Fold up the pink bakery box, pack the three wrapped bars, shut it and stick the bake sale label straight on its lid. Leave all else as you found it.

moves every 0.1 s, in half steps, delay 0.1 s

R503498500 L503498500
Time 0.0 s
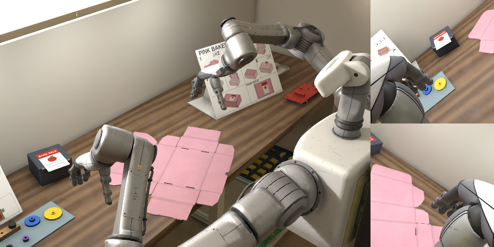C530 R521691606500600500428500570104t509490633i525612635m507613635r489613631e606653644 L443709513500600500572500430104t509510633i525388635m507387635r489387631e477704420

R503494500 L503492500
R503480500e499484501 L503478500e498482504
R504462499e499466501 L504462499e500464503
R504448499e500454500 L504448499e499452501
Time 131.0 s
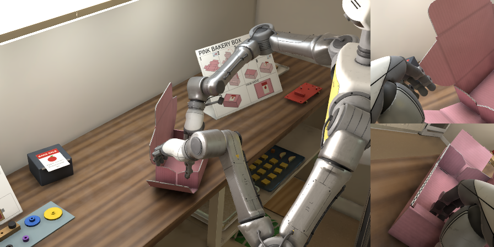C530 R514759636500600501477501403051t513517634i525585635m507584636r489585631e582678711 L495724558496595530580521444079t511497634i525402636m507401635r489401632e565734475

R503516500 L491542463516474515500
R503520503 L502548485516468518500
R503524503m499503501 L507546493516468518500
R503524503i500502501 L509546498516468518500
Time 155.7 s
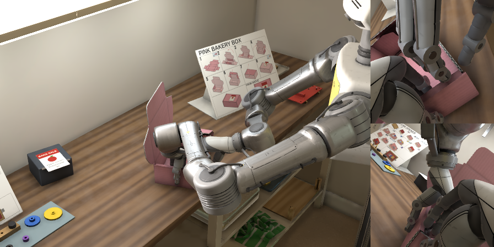C530 R515743585453588505413453512017t516535635i525570636m506566635r489568631e575726665 L498756586497599487476487404004t517461633i525440635m507440634r489440629e524689489

Ri500494499 Lt491472487
R500508500t500499500i500495499m500502500r500501500 Lt494479491i498509496m500504498
R504482499t499496500i500499499m500505500r500504500 L503494500t497493498i499503499m500501500r500501500
R511454503500498497500t499492500i500504499m500508500r500508500e486484502 L504492502t500501500i500499500m500499500r500499500
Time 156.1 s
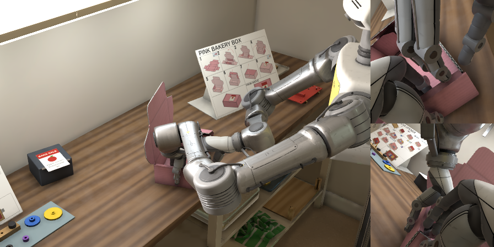C530 R515743585454589506412454512018t516534635i525568636m506567635r489568631e574726665 L498756586497599487476487404005t517461633i525440635m507440634r489440629e524689489

R518444529496494498500t498490500i500511500m500510500r500510500e497478535 L506492503501500501500
R524454559492490497500t498489499i500513500m500511500r500511500e520480576 L508498503503500500500i500499500m500499500r500499500
R527458584488488495500t498489499i500513500m500511500r500511500e540478604 L510500505504500499500t500500499i500499500m500499500r500498500
R526460595485486495500t498489500i500512500m500511500r500511500e555470620 L510502508504500499500t500502500i500497500m500497500r500496500
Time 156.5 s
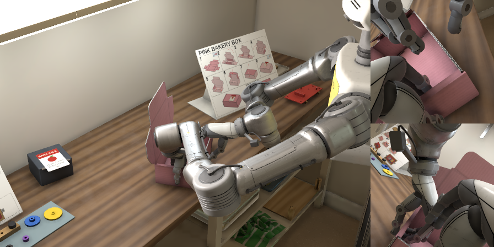C530 R519733593456590500411456509041t514522634i525579635m506580635r489580631e575722672 L499756586497599489476488404008t516463634i525438635m507438634r489439629e524689489

R523464600485488498500t498489500i500511500m500511500r500511500e569464624 L508502506504500499500t499507500i500491500m500493500r500492501
R519470602486492499500t498489500i500511500m500511500r500511500e580460619 L510502505504500499500t498511501i500489500m500490501r500488502
R512478603487498501500t498490500i500510500m500510500r500510500e589462605 L508502503507500499500t498512500i500488500m499488501r500488502
R506486602488504505500e593464591 L508504503t498511500i500489500m499488500r499488501
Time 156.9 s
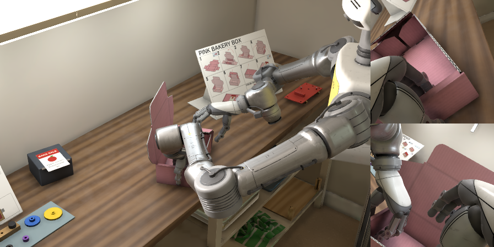C530 R523726613458590487409459506069t512508634i525593635m506594636r489595631e589715698 L500757588498600492476492403026t515471634i525429635m507430635r489428631e525690488

R502492603490506507500e598464582 L510504502504498499500t498510500i500489500m499488500r499488500
R499496603490508507500e597462572 L508504503506498497500i500492500r500491500
R497496605490508507500e596460562 L508502503507500499500r500495500
R497496605491508508500e595460552 L508502503506500500500r500499500
